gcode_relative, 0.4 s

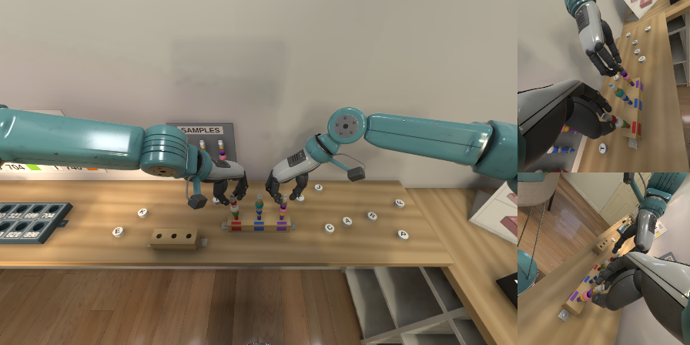R 454 -69 142, 0 0 -100, -5 100 0, 18, tips 15 30 125, 24 63 126, 6 64 125. L 451 68 141, 0 1 -100, -68 74 1, 17, tips 15 -31 124, 24 -63 126, 6 -63 125. Base. Head 0 45. Camera 136 0 547, 71 0 -71, 0 -100 0

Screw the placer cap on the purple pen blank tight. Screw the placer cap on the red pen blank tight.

T1 G91 G1 X1.6 Y1.5 Z-0.5 A-0.1 B-0.2 C43.0 S18.4
T2 G91 G1 X0.6 Y-2.3 Z0.4 A-0.1 B-0.2 C42.8 S17.1
